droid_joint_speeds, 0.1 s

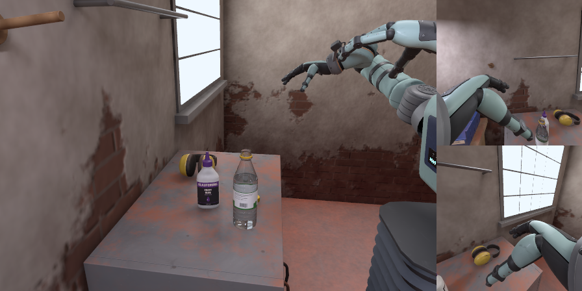R joints 101 94 -54 144 -155 118 -77, 429 -251 1241, 68 30 -67, 52 -84 14, 81, tips 13 -10 103, 18 89 104, 3 90 105. L joints -24 108 89 137 108 -69 122, 336 182 1340, 46 -66 -60, -88 -28 -37, 81, tips 13 10 103, 18 -89 104, 3 -89 105. Torso joints 253. Camera 488 734 1383, 17 -93 -33, -98 -18 -1

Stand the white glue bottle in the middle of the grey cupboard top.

[0.00, -0.03, -0.02, -0.01, -0.02, 0.02, 0.00, 0.00, 0.000, 0.000, 0.000, 0.000, 0.000, 0.000, 0.000, 0.000, 0.000, -0.01, -0.01, -0.01, 0.00, 0.00, 0.02, -0.02, 0.00, 0.000, 0.000, 0.000, 0.000, 0.000, 0.000, 0.000, 0.000, 0.000, 0.000]
